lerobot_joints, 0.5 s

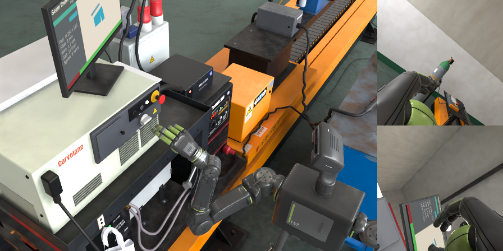R joints 73 26 7 117 -37 -59 -51, 343 -522 1532, -5 -98 18, 53 12 84, 29, tips 15 25 124, 23 68 126, 6 69 125, -10 40 66, -22 39 60. L joints 53 57 17 113 82 -78 83, 435 326 1391, 47 -87 -15, -88 -45 -15, 96, tips 15 12 123, 21 -106 124, 4 -106 125, -13 -107 122, -28 -104 102. Torso joints 434. Camera 1120 113 2415, -63 -42 -65, -56 83 1
{"right_j1.pos": 72.9, "right_j2.pos": 26.1, "right_j3.pos": 7.5, "right_j4.pos": 116.8, "right_j5.pos": -36.5, "right_j6.pos": -59.0, "right_j7.pos": -51.3, "right_grip.pos": 30, "right_thumb_x.pos": 14.6, "right_thumb_y.pos": 24.7, "right_thumb_z.pos": 124.3, "right_index_x.pos": 23.4, "right_index_y.pos": 68.1, "right_index_z.pos": 125.7, "right_middle_x.pos": 6.0, "right_middle_y.pos": 68.5, "right_middle_z.pos": 125.1, "right_ring_x.pos": -10.1, "right_ring_y.pos": 40.3, "right_ring_z.pos": 65.9, "right_little_x.pos": -21.6, "right_little_y.pos": 38.9, "right_little_z.pos": 59.6, "left_j1.pos": 53.3, "left_j2.pos": 56.8, "left_j3.pos": 16.6, "left_j4.pos": 112.8, "left_j5.pos": 81.6, "left_j6.pos": -77.7, "left_j7.pos": 82.7, "left_grip.pos": 100, "left_thumb_x.pos": 15.0, "left_thumb_y.pos": 12.0, "left_thumb_z.pos": 123.1, "left_index_x.pos": 21.1, "left_index_y.pos": -105.6, "left_index_z.pos": 124.2, "left_middle_x.pos": 4.0, "left_middle_y.pos": -106.2, "left_middle_z.pos": 125.3, "left_ring_x.pos": -12.6, "left_ring_y.pos": -106.9, "left_ring_z.pos": 121.5, "left_little_x.pos": -28.2, "left_little_y.pos": -104.4, "left_little_z.pos": 102.2, "t1.pos": 434.3}

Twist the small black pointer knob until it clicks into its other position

{"right_j1.pos": 75.4, "right_j2.pos": 23.9, "right_j3.pos": 11.4, "right_j4.pos": 118.3, "right_j5.pos": -34.9, "right_j6.pos": -67.0, "right_j7.pos": -51.5, "right_grip.pos": 30, "right_thumb_x.pos": 14.7, "right_thumb_y.pos": 24.5, "right_thumb_z.pos": 124.3, "right_index_x.pos": 23.4, "right_index_y.pos": 68.3, "right_index_z.pos": 125.7, "right_middle_x.pos": 5.9, "right_middle_y.pos": 68.7, "right_middle_z.pos": 125.2, "right_ring_x.pos": -10.2, "right_ring_y.pos": 40.4, "right_ring_z.pos": 65.1, "right_little_x.pos": -21.4, "right_little_y.pos": 38.9, "right_little_z.pos": 59.6, "left_j1.pos": 53.3, "left_j2.pos": 56.8, "left_j3.pos": 16.6, "left_j4.pos": 112.8, "left_j5.pos": 81.6, "left_j6.pos": -77.7, "left_j7.pos": 82.6, "left_grip.pos": 100, "left_thumb_x.pos": 15.0, "left_thumb_y.pos": 12.0, "left_thumb_z.pos": 123.1, "left_index_x.pos": 21.1, "left_index_y.pos": -105.6, "left_index_z.pos": 124.2, "left_middle_x.pos": 4.0, "left_middle_y.pos": -106.2, "left_middle_z.pos": 125.3, "left_ring_x.pos": -12.6, "left_ring_y.pos": -106.9, "left_ring_z.pos": 121.5, "left_little_x.pos": -28.2, "left_little_y.pos": -104.4, "left_little_z.pos": 102.2, "t1.pos": 434.3}
